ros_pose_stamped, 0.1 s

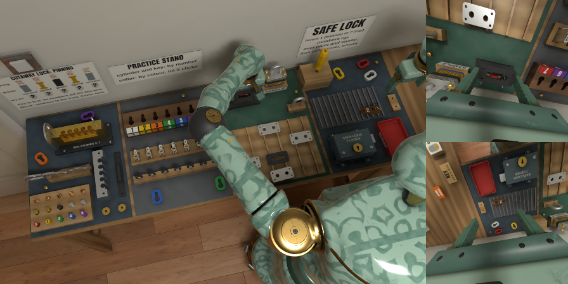R 421 -240 248, 0 -1 -100, 0 100 -1, 84. L 569 204 98, 0 -1 -100, 0 100 -1, 75. Base. Camera -15 434 1258, 35 -7 -93, -21 -98 0
right_pose: {position: {x: 0.4213, y: -0.2405, z: 0.2483}, orientation: {x: 0.000, y: 1.000, z: -0.006, w: 0.002}}
right_gripper: {position: 0.0842}
left_pose: {position: {x: 0.5694, y: 0.2037, z: 0.0980}, orientation: {x: -0.002, y: -1.000, z: 0.004, w: 0.002}}
left_gripper: {position: 0.0752}
base: {forward: 0.0000, left: 0.0000, turn_left: 0.000}

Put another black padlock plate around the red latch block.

right_pose: {position: {x: 0.4209, y: -0.2403, z: 0.2483}, orientation: {x: 0.000, y: 1.000, z: -0.006, w: 0.002}}
left_pose: {position: {x: 0.5975, y: 0.1987, z: 0.1064}, orientation: {x: -0.002, y: -1.000, z: 0.004, w: -0.003}}
left_gripper: {position: 0.0667}
base: {forward: -0.0001, left: 0.0000, turn_left: 0.000}
